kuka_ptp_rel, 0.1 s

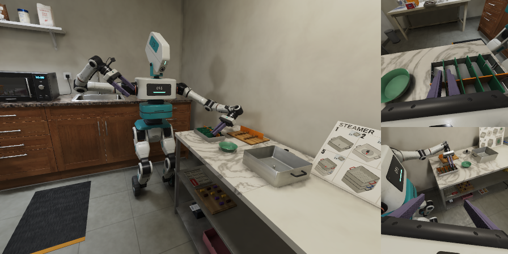R joints 73 95 -35 119 -36 84 -21, 314 -248 320, 19 73 -66, 89 -41 -20, 128. L joints 58 37 -29 45 -83 101 -91, 564 279 48, -1 -79 -62, -100 1 0, 16. Torso joints 284. Base. Camera 1523 -412 466, -84 44 -31, 45 89 5

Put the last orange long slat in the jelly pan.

; hold
